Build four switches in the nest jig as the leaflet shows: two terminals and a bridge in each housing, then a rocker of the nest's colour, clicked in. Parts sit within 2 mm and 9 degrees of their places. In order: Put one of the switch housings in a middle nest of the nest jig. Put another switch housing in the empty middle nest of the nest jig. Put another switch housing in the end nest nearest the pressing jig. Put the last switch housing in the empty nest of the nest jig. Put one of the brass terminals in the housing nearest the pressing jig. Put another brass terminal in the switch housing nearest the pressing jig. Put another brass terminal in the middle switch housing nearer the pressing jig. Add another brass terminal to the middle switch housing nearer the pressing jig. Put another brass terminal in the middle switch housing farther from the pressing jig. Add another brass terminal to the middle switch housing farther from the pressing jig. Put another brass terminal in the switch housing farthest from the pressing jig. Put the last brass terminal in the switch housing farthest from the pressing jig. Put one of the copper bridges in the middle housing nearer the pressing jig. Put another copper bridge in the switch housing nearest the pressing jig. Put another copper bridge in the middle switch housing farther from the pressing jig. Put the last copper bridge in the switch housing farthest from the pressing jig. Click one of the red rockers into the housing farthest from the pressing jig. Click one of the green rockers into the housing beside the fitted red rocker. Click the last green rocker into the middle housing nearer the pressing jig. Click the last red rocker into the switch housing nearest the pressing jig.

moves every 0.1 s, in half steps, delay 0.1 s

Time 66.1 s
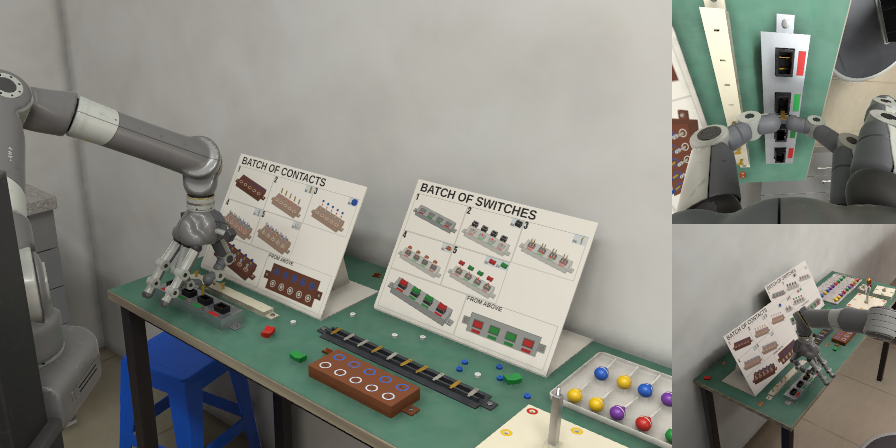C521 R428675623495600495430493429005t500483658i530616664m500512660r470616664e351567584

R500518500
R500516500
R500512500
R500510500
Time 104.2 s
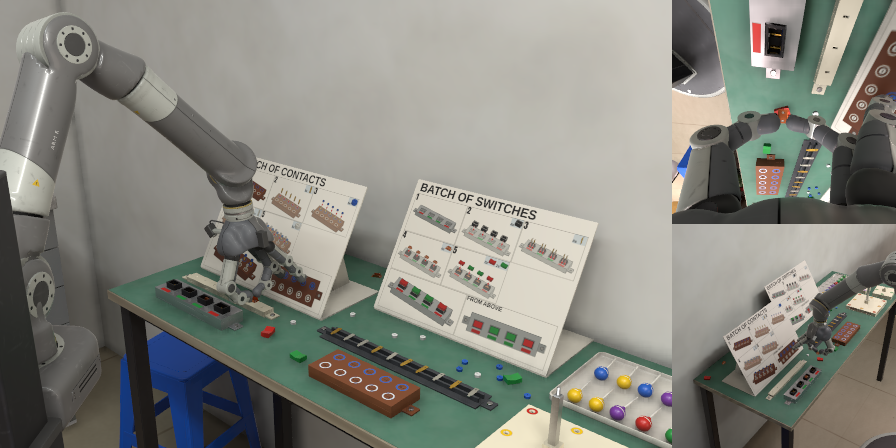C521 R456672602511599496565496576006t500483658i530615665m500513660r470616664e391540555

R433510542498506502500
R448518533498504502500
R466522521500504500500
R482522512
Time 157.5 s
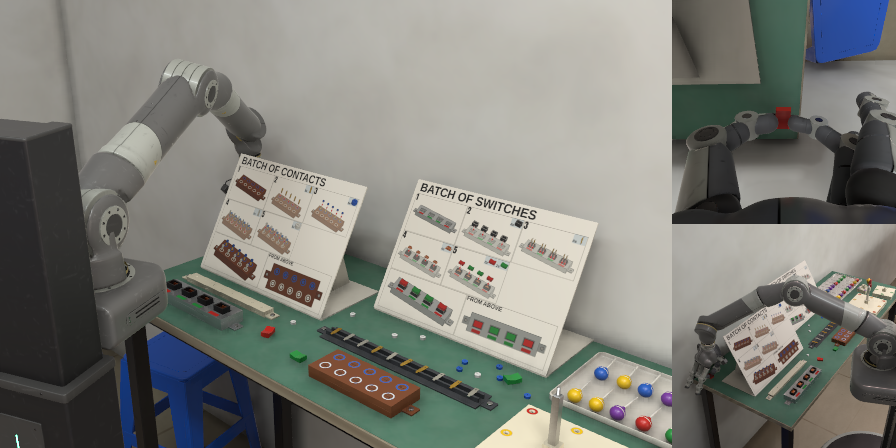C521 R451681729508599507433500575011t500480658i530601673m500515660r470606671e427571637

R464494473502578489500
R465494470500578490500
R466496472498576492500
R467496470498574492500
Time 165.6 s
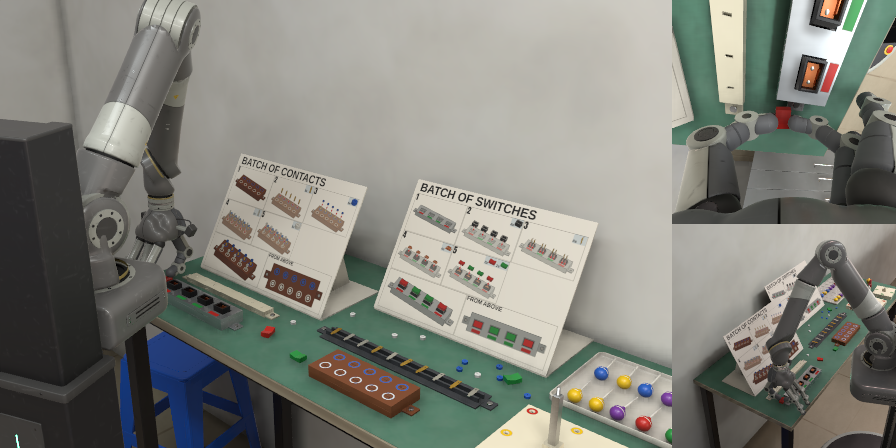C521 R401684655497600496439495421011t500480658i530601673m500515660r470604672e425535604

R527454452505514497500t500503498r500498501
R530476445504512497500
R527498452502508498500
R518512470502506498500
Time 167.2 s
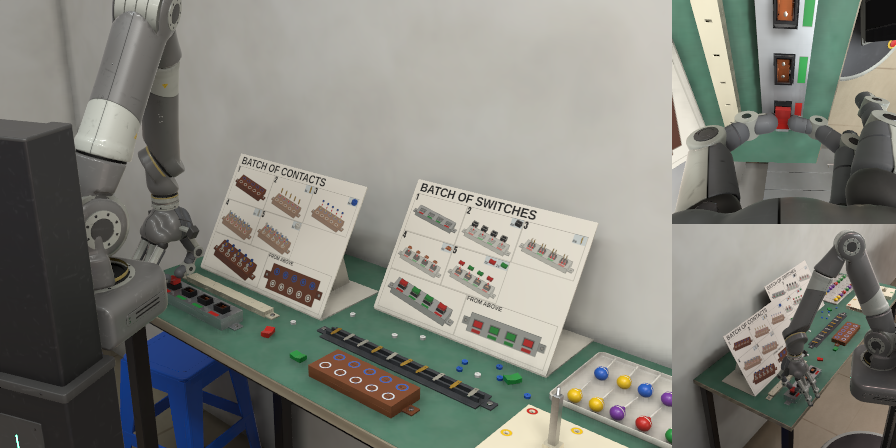C521 R408680642500600500429500430011t500480658i530600674m500515660r470601674e420527590

hold
R500504500t500508496i500504498m500488495r500503498
R500506500t500514492m500480488
R500512500m500479488
R500518500t500515492
R500522500m500477487
R500528500498500500500t500515492m500476487r500499500
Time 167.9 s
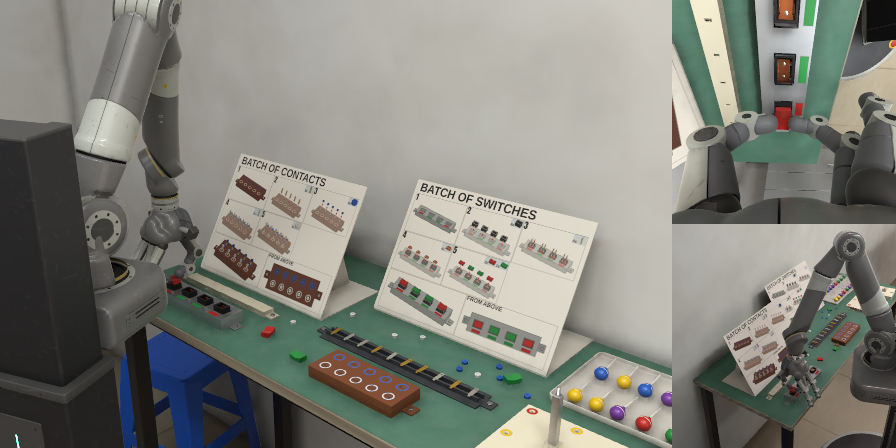C521 R408680642500600501429501430012t500480657i530603672m500515659r470604672e420527591

R500530498i500499500m500475487r500499501
R500530498
Rt500516493i500498501m500474487r500498501
hold
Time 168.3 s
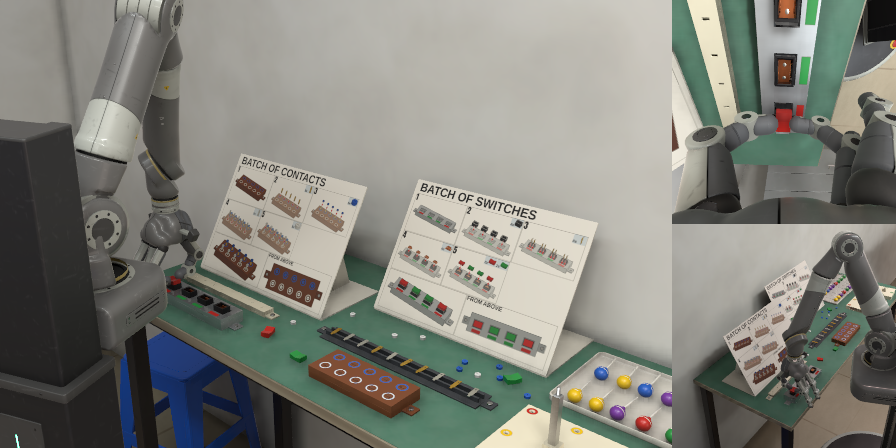C521 R409682642500600501429501430013t500481655i530603672m500517657r470603672e421528593

R500516498i500498501m500472486r500498501
R500506498t500517493i500498501m500472485r500499501
R500500498
R500494498t500518491i500498501m500471482r500498501
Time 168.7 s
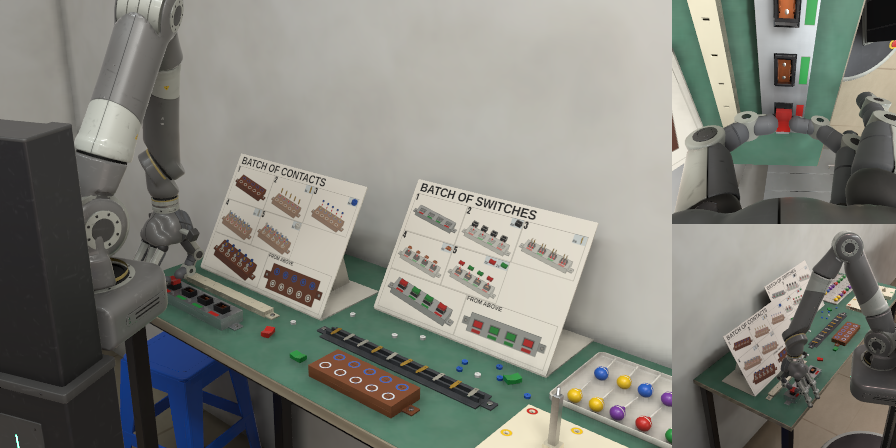C521 R409681642500600500429500430012t500481656i530601673m500516659r470601673e421528592

Rm500470481r500497501
Rt500519488i500498501m500470479
hold
Rt500520487i500497502m500469477r500499501
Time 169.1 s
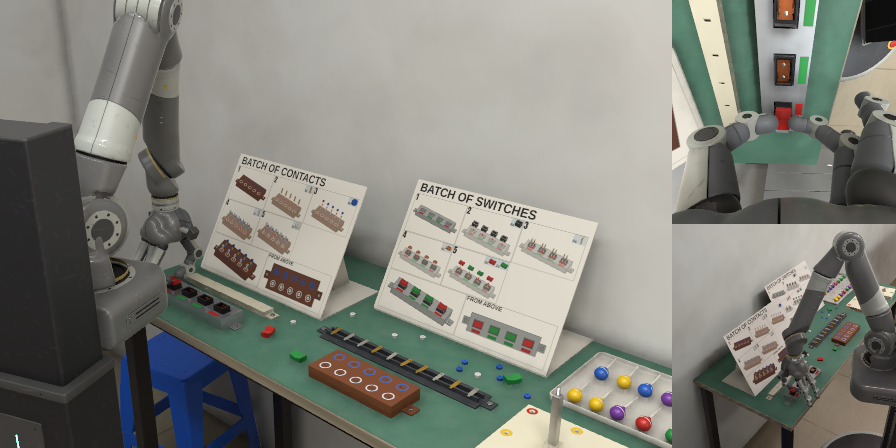C521 R408680642500600500429500430011t500481658i530599674m500515660r470598675e420527591

Rt500516491i500498501m500475484
Rt500506497i500501500m500491495r500499500
Rt500499500m500501500r500500499
R500500500t500498500m500502500r500501499
Rt500496500m500504500
Rt500495500m500505500
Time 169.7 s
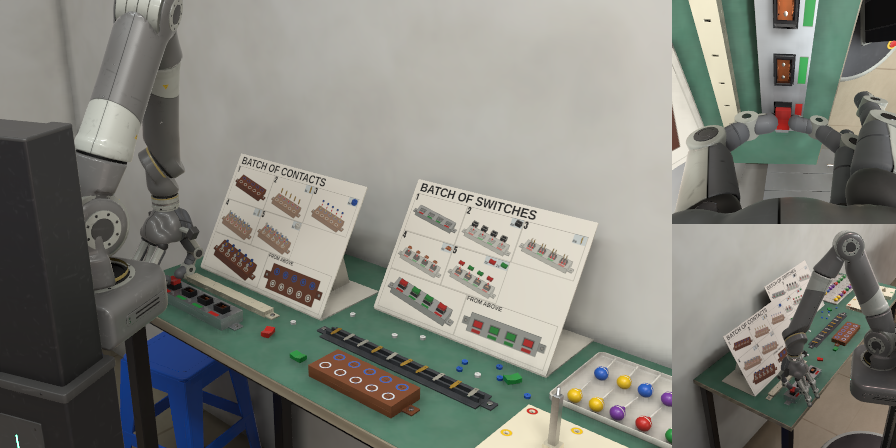C521 R408680642500600500429500430013t500480658i530599674m500516660r470597675e421527591

Rt500494500i500512493m500507500r500512494
Rt500496500i500516490r500519489
Ri500516490r500519488
Ri500514489r500515489
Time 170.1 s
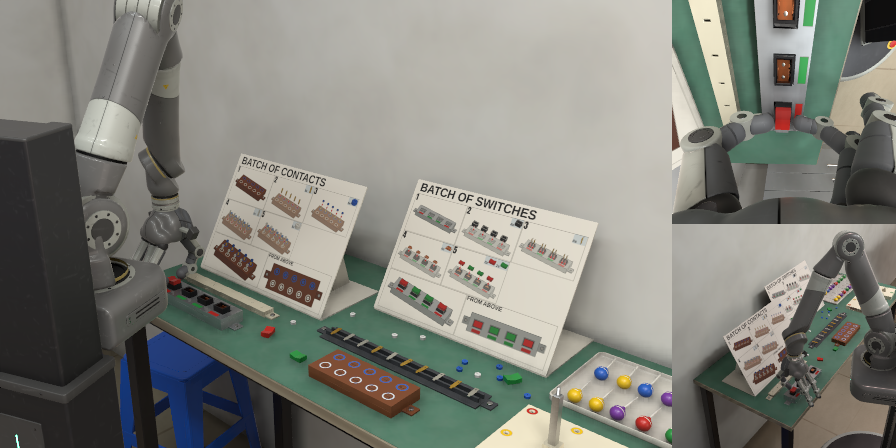C521 R408680642500600500429500430023t500475658i530605671m500522660r470604672e421527591

R500498500i500510492r500509493
R500490500i500507494r500506495
R504480497500502500500
R522472487500510500500i500502498
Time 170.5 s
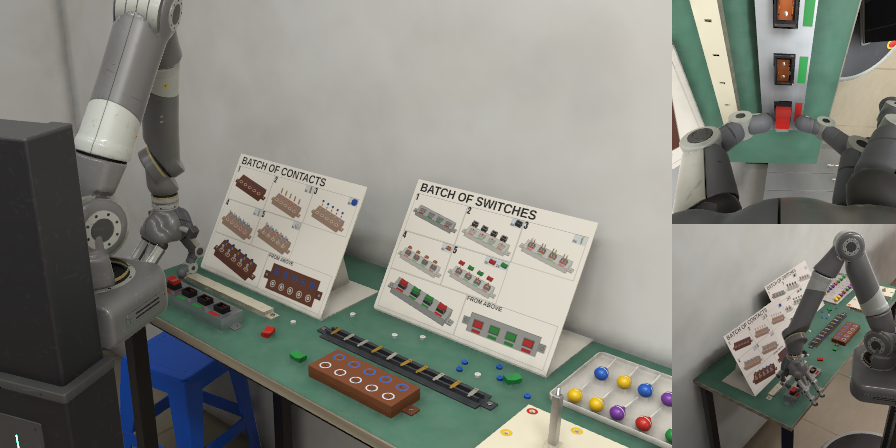C521 R408679642500600500429500430027t500473658i530622659m500524661r470624658e420527590

R548470474500518500500
R576480460500530502500
R595490448499540504500
R606496441499546504500
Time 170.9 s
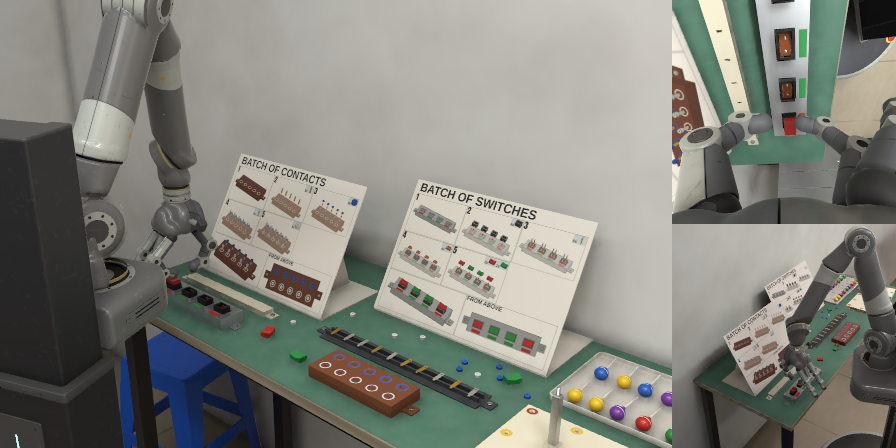C521 R416674638500600500422500437027t500473658i530624657m500524661r470624658e419523580

R608500441500550502500
R606500439500552502500
R606500441500554502500
R606500441500556502500
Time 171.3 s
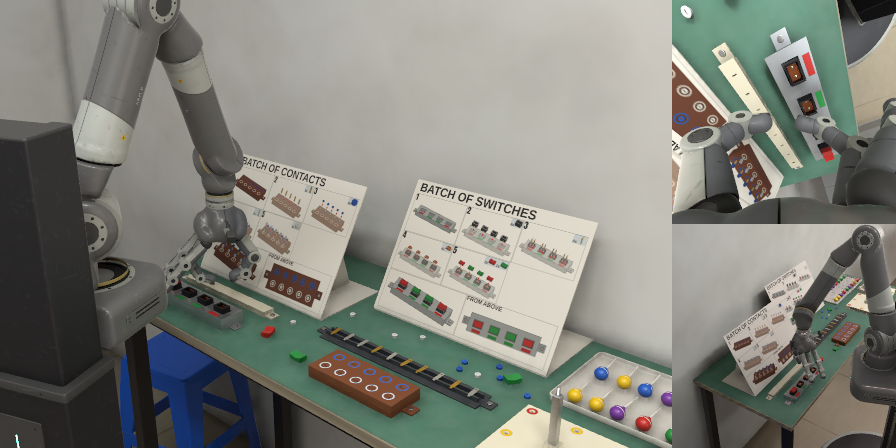C521 R439673625497600501405497470027t500473658i530624657m500524661r470624658e423522571

R606500441500558502500
R606500439500558502500
R606500441500558500500
R606500441500558500500
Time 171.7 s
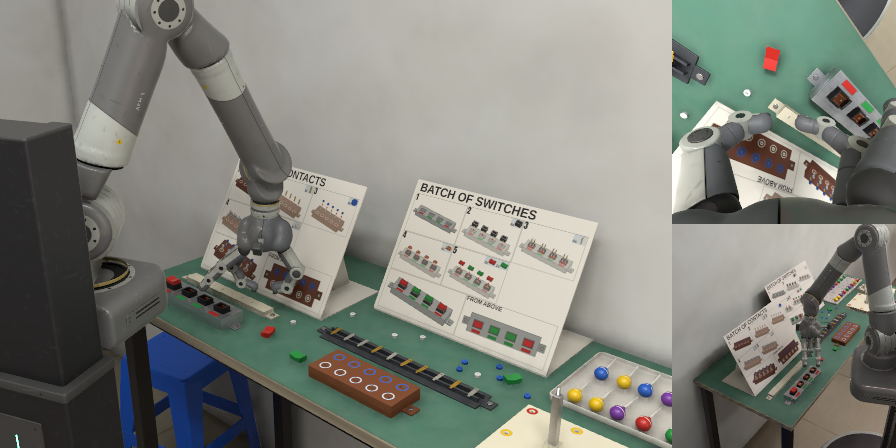C521 R466673610495600504402494519027t500473658i530624657m500524661r470624658e430524565

R604500442502554500500
R606500441502552500500
R606500439502548500500
R606500441502544500500
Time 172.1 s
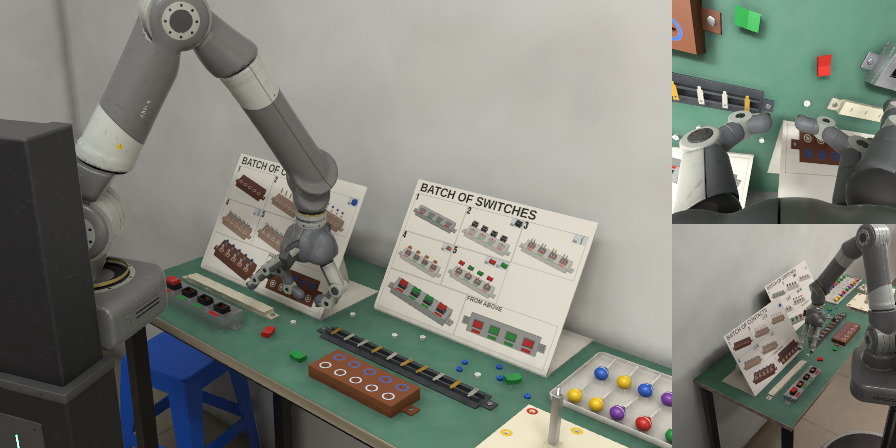C521 R490673597496600508419492559027t500473658i530624657m500524660r470624658e439528560

R606500441502538500500
R606500441500526498500
R606500441500512498500
R606500441500504498500
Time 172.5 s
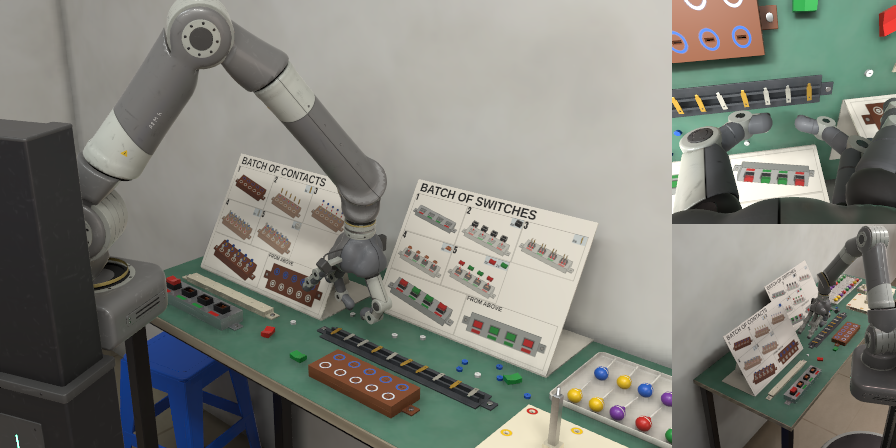C521 R514673583498599510439491579027t500473658i530624657m500524660r470624658e449535555

R608500439
R608500441
R606500441
R606500439
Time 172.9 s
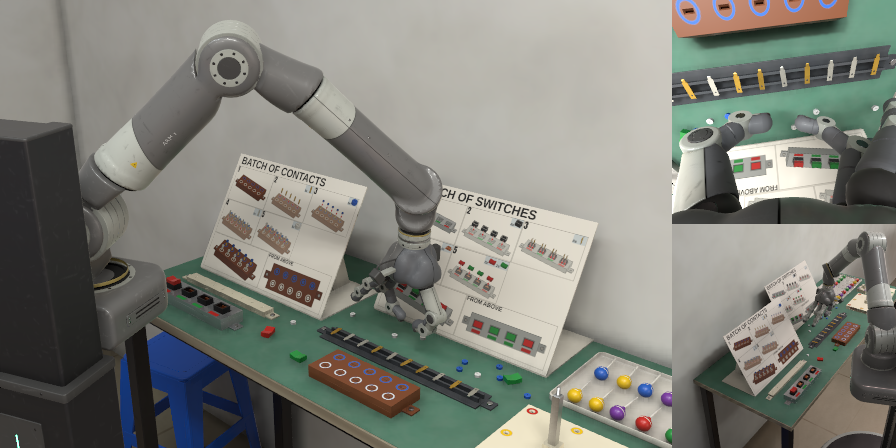C521 R535673572498599510441491580027t500473658i530624657m500524660r470624658e462545550

R606500441
R601500447
R594502450
R583506455
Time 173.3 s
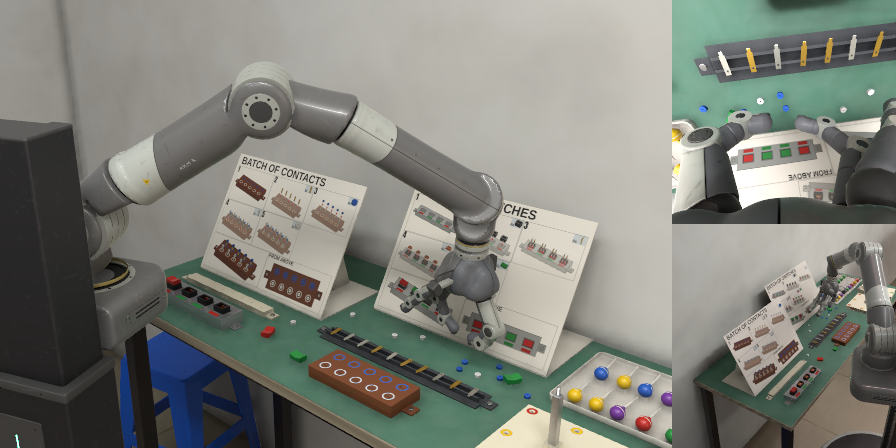C521 R562673557498599510440491580027t500473658i530624657m500524660r470624658e474562546

R570516463
R561522469
R543528479
R522530489
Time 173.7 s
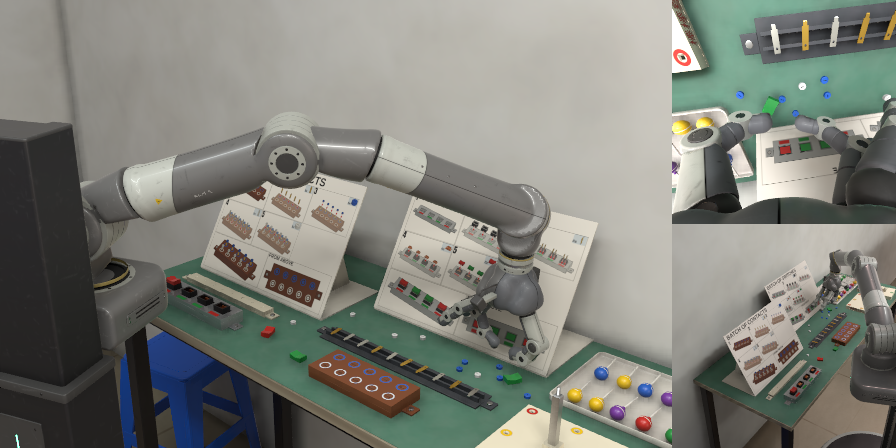C521 R578677548498599510441491580027t500473658i530624657m500524660r470624658e484582544

R507518496
R502504500
hold
hold
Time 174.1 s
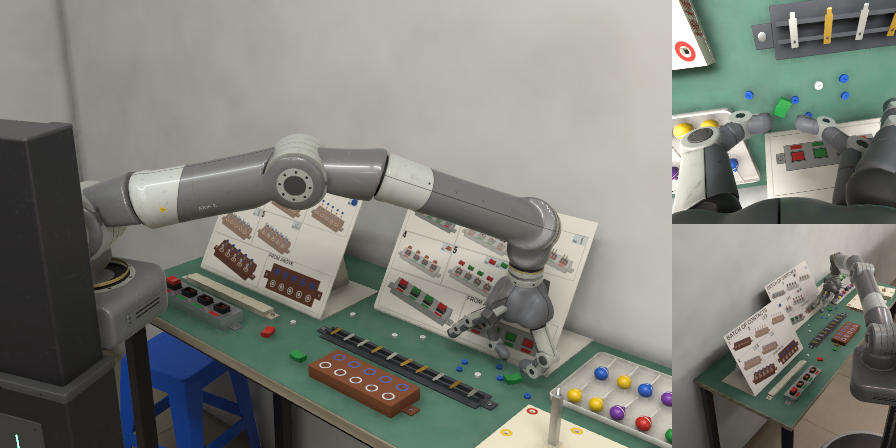C521 R581681547499600510441491580027t500473658i530624657m500524660r470624658e486589544

hold
R500500500
R500508500
R500524500
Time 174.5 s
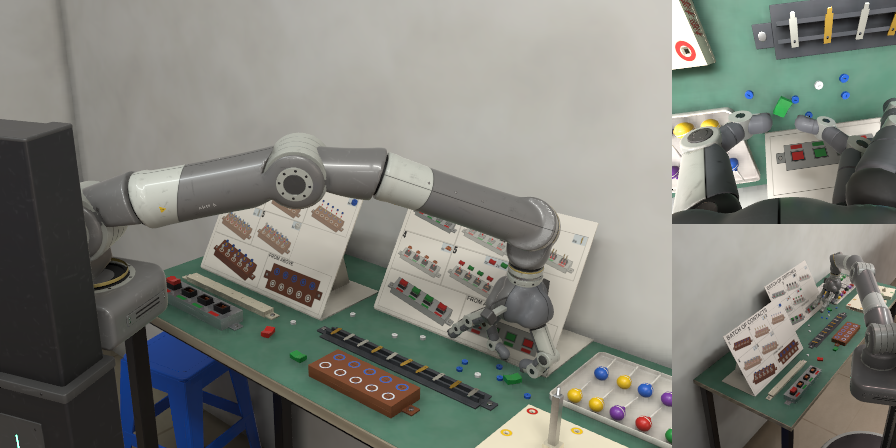C521 R581681547499600510440492580027t500473658i530624657m500524660r470624658e485588544

R498532502
R498530502
R500522500
R500514500
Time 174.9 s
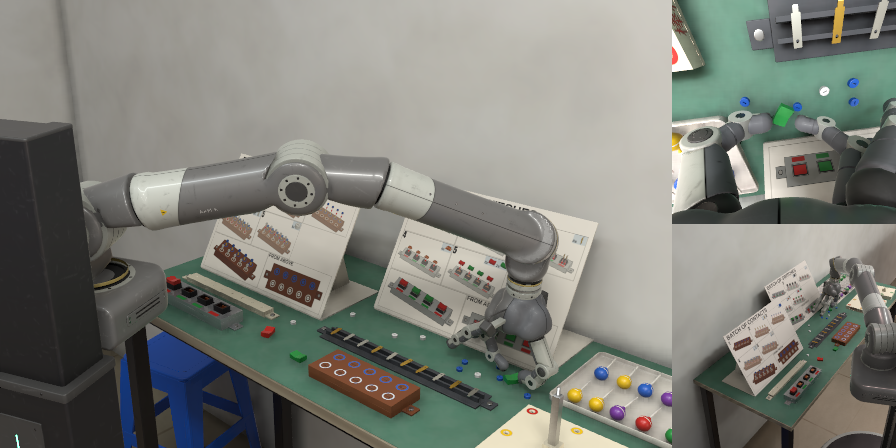C521 R581687547499600510440492580027t500473658i530624657m500524660r470624658e486591544

R500508500
hold
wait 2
Rt500505500m500495500
hold
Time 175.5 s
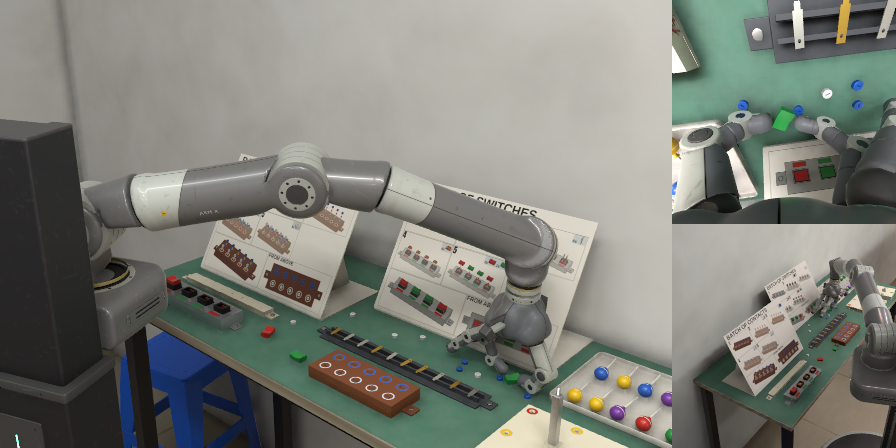C521 R581689547499600510440491580027t500473658i530624657m500524660r470624658e486592544

Rt500505500m500495500
Rt500504500m500495500
Rm500495500
Rt500503500m500495500
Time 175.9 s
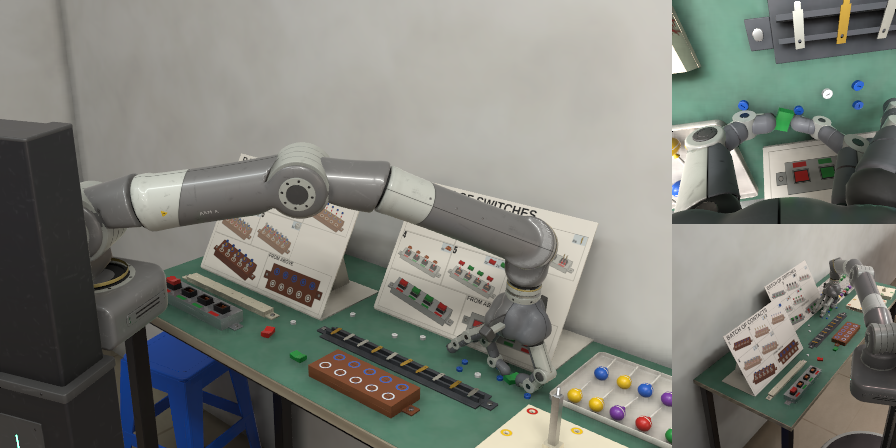C521 R581689547499600510440492580017t500478658i530624657m500519660r470624658e486592544

Rt500500499i500499501m500498498
Ri500496503r500497502
Rt500502498i500495504m500497498r500496503
Rt500502499i500495504r500496503
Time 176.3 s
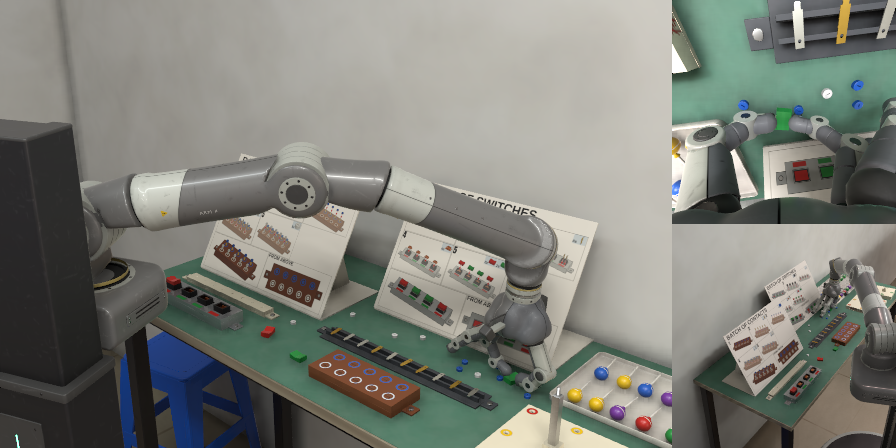C521 R581689547499600510440492580014t500479658i530623658m500516659r470623659e486592544

Ri500497503m500498500
Ri500497503r500502498
Ri500496503
Ri500495504
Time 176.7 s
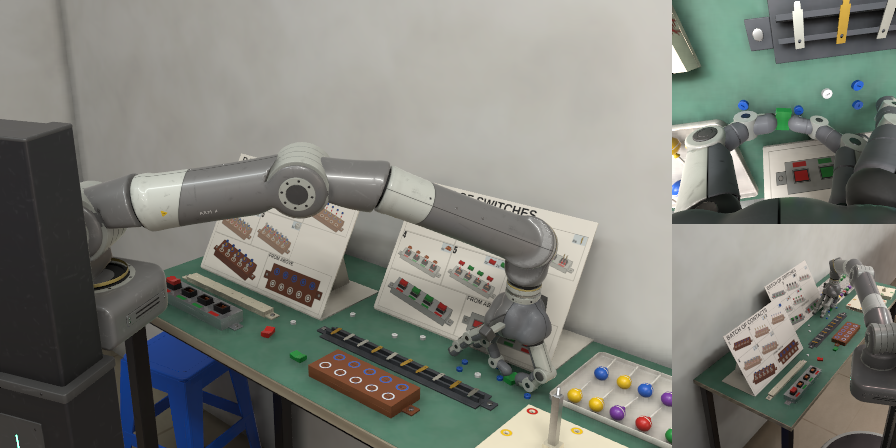C521 R581689547499600510440492580013t500479657i530619661m500515659r470614666e486592544

R500498500i500496503
R500494500
R500488500
R500482500
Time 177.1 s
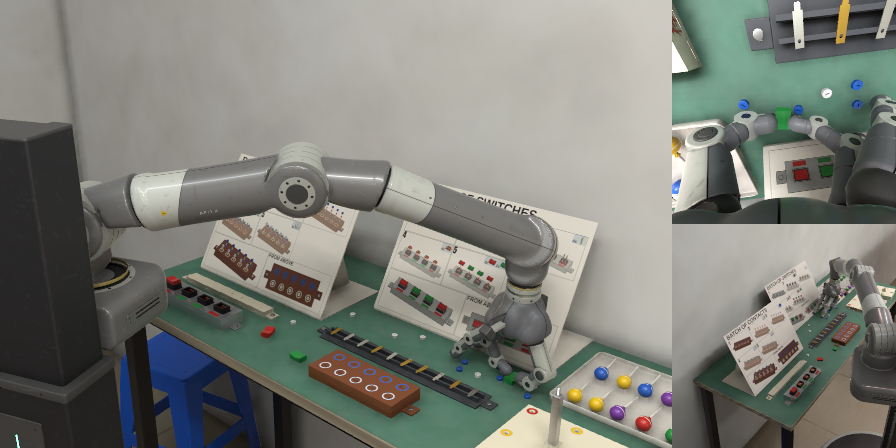C521 R581688547499600510440492580012t500480657i530614665m500515660r470613667e486592544

R500484500m500498500
R498492500
hold
hold
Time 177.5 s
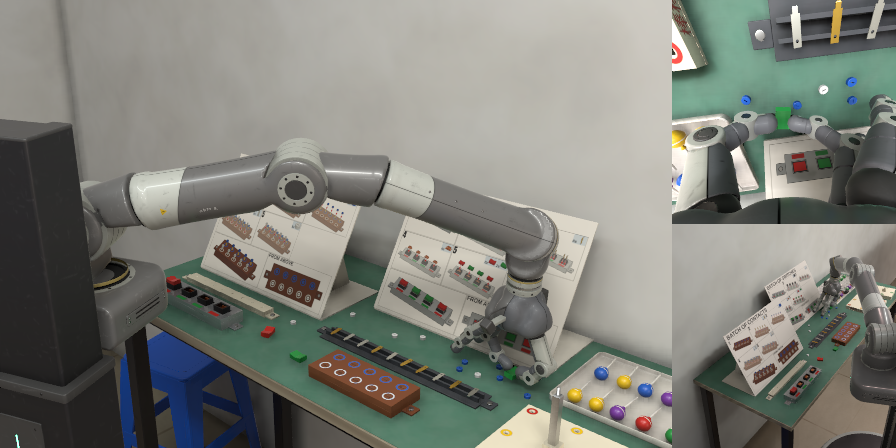C521 R581686547499600510440492580012t500480657i530614666m500515660r470613667e486590544

R498488500t500503499i500499501m500497498r500505496
R494476501i500495503m500496498r500503498
R477470509500504500500i500493505m500495498r500501499
R457474517500508500500t500504499i500492505r500499500
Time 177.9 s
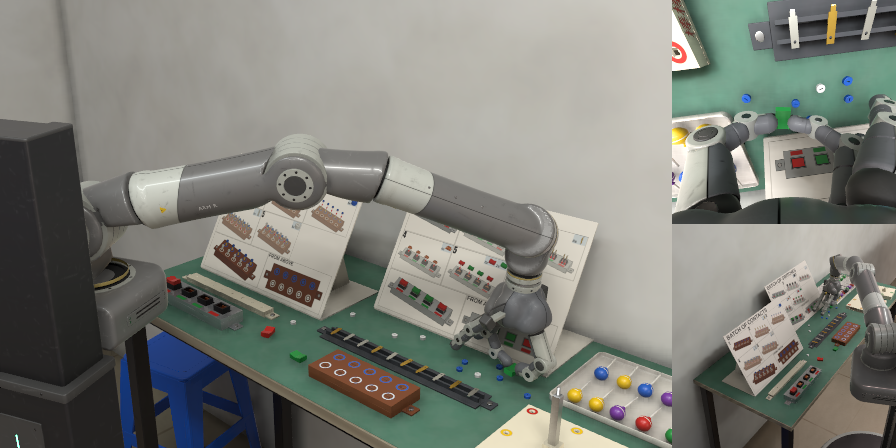C521 R580683547499600510440492580011t500480658i530612667m500515660r470613667e485588544

R438476525500510500500i500493504r500498501
R424480530500510500500r500495503
R415484534502512500500i500495502r500492505
R406486538502514502500
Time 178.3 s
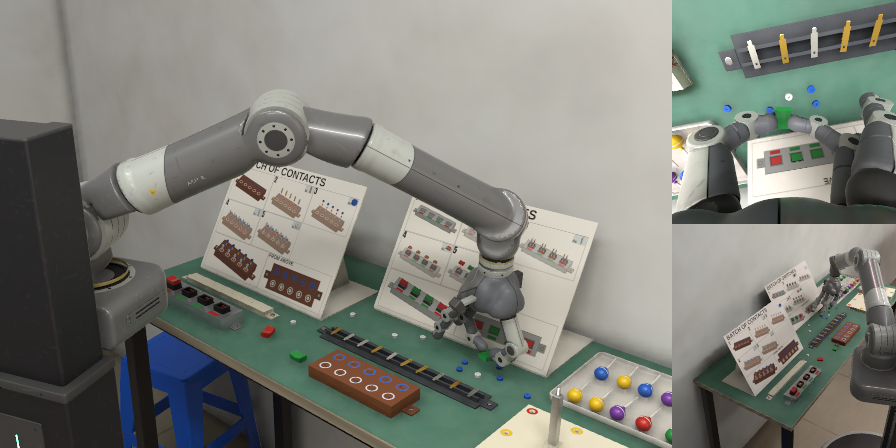C521 R570678551500600510446492583011t500480658i530604672m500515661r470612667e477568544

R396488540500514502500i500498501r500494503
R389490545500516502500
R383490546500516502500r500496502
R383490544500516502500
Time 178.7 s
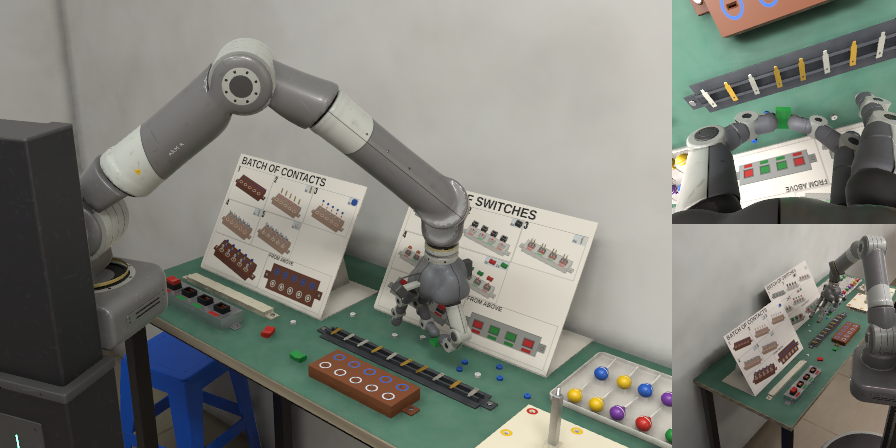C521 R545675561503599510457492590011t500480658i530600673m500515661r470603672e464548547

R383492546500518502500
R383492548500518502500
R383492548498518502500
R385494548498518502500
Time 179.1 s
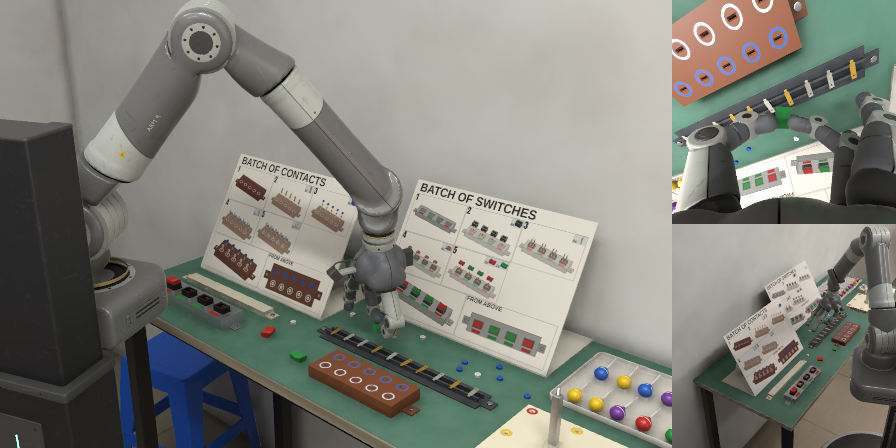C521 R519673572505599510469492595011t500480658i530600673m500515661r470600674e448534553

R390494549500520502500
R398496550500520502500
R402498551498522502500
R405498556496526503500
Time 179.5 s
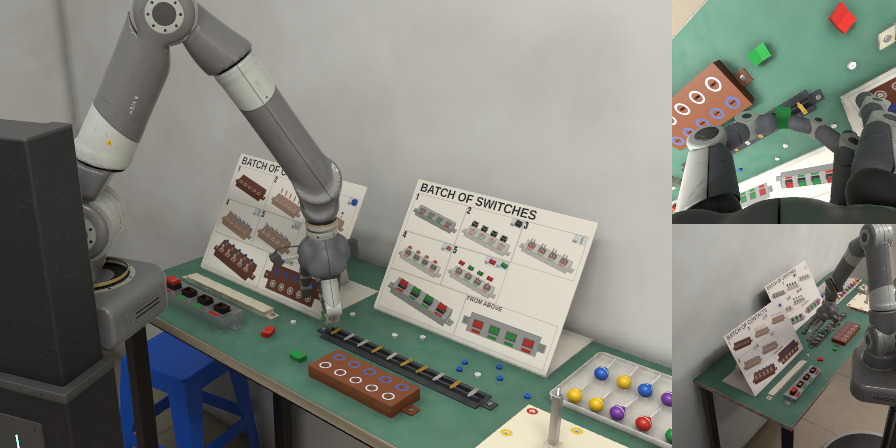C521 R494672582506599508485493599011t500480658i530600673m500515661r470600674e432525560

R406500560496530503500
R405500564496532503500
R404500569496534503500
R406500568496536503500
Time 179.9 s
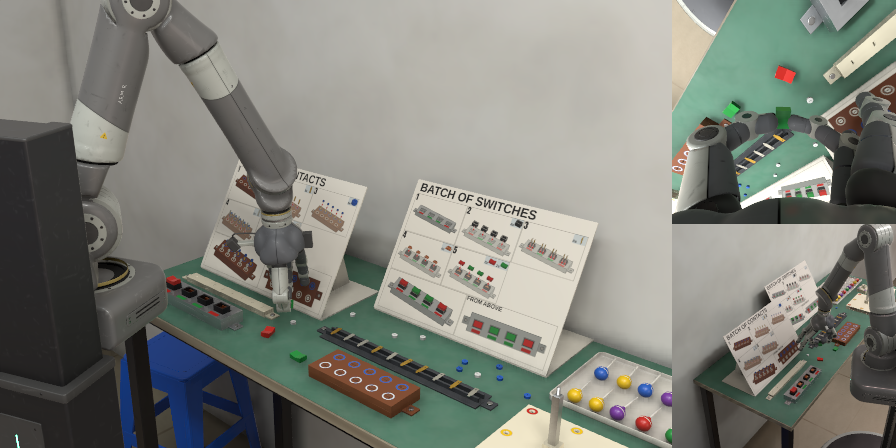C521 R473672596506600504507495600011t500480658i530600673m500515661r470600674e419521567

R404500569496538503500
R402500571496540503500
R400500571496540503500
R398500570499538504500
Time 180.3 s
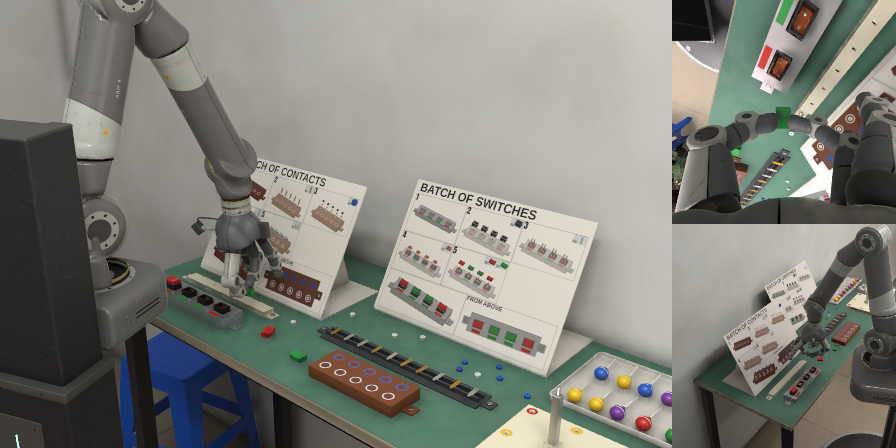C521 R451672611506600499535499594011t500480658i530600673m500515661r470600674e410519573

R403502565501536504500
R412504559500534502500
R425506550502530502500
R439512539502524502500
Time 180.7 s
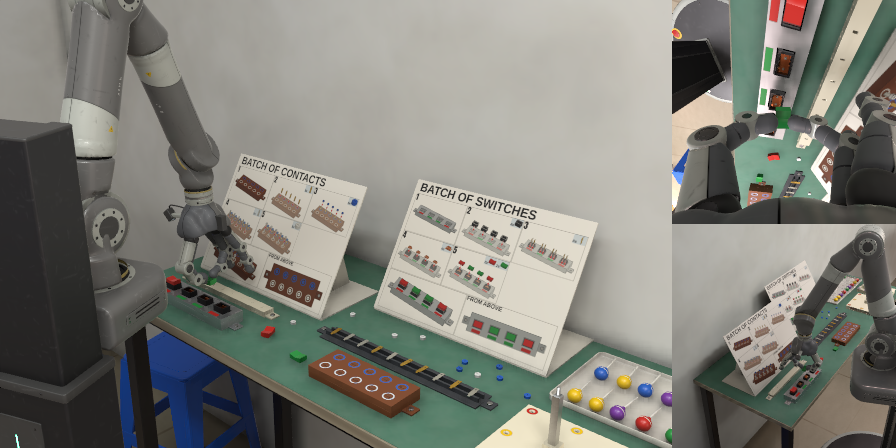C521 R432672624505600496557500582011t500480658i530600673m500515661r470600674e406520579

R459518527502516502500
R478522515500508502500
R493518504
R498508500
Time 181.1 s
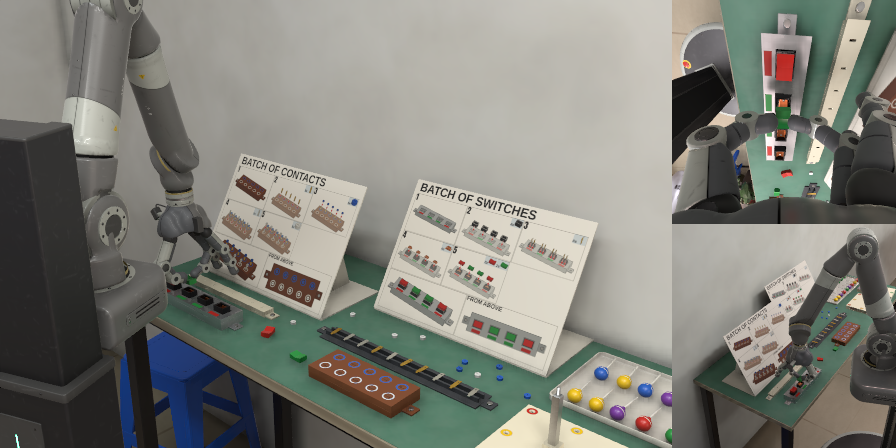C521 R420675632504600496569500572011t500480658i530600673m500515661r470600674e405522586

R500502500
hold
hold
hold
R502506500500502500500
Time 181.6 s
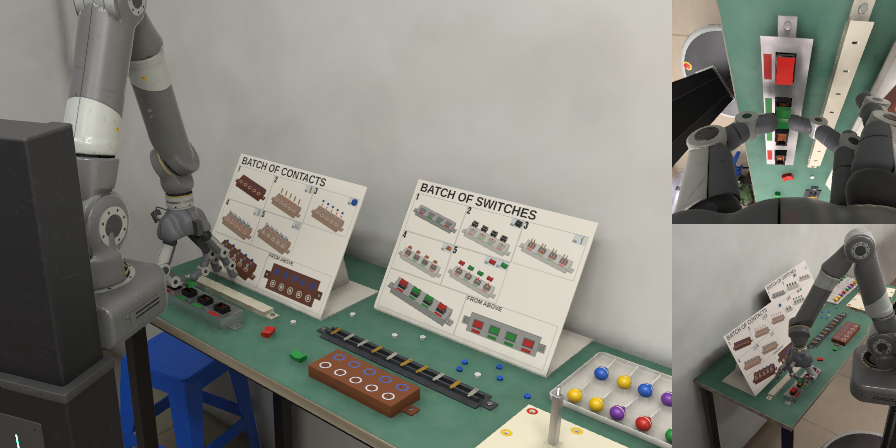C521 R420677632504600496570500572011t500480658i530600673m500515661r470600674e406522587

R502512500500504500500
R502512502
R502510500
R500508500
